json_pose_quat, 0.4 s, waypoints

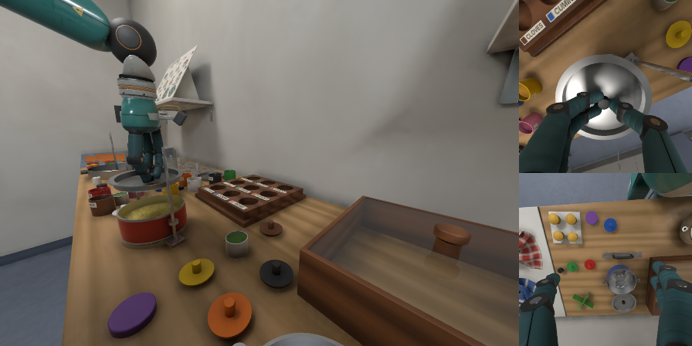R 289 -300 283, -1 0 -100, 0 100 0, 126, tips 0 -75 146, 12 74 147, -12 74 147. L 252 487 137, -2 7 -100, -56 -82 -5, 7, tips 0 13 145, 12 -11 146, -12 -12 147. Base. Head 46 14. Camera 173 67 228, 68 70 -25, 72 -70 0
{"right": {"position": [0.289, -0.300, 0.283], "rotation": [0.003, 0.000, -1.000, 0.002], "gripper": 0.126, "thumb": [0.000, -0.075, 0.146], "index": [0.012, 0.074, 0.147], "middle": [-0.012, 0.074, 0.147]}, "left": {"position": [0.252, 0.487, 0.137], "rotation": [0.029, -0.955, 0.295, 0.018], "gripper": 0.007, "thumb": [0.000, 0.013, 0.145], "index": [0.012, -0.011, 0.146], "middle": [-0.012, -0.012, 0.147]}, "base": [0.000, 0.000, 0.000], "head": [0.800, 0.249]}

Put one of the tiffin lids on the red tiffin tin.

{"right": {"rotation": [0.000, -0.001, -1.000, 0.000]}, "left": {"position": [0.252, 0.487, 0.093], "rotation": [0.045, -0.954, 0.294, 0.019], "gripper": 0.000, "thumb": [0.000, 0.006, 0.143], "index": [0.012, -0.007, 0.145], "middle": [-0.012, -0.004, 0.143]}, "base": [-0.001, 0.000, 0.000], "head": [0.798, 0.249]}
